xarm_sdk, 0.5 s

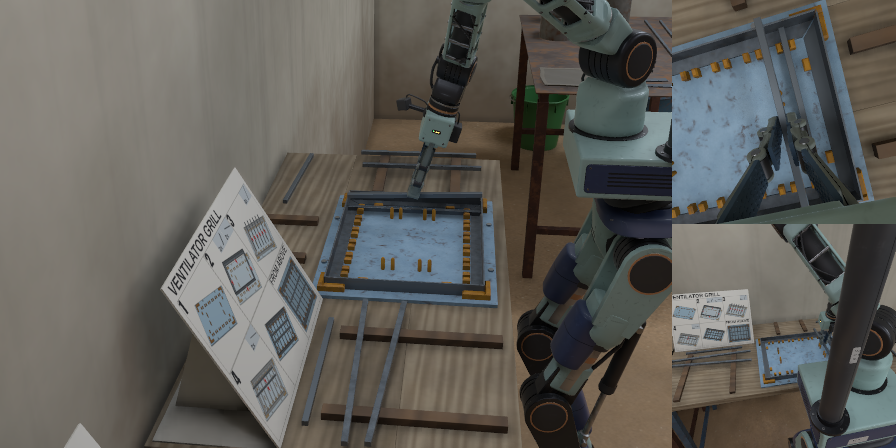R 405 -56 77, 27 -1 -96, 0 -100 1, 9. Base. Camera 334 1696 860, 12 -89 -45, -99 -13 -2
arm.set_servo_cartesian([405.3, -55.6, 77.2, 179.7, -15.9, -0.1])
arm.set_gripper_position(58)
base.move(0.0, 0.0, 0.0)

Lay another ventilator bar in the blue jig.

arm.set_servo_cartesian([404.7, -28.2, 63.4, 180.0, -16.0, -0.1])
arm.set_gripper_position(0)
base.move(0.1, 0.0, 0.0)
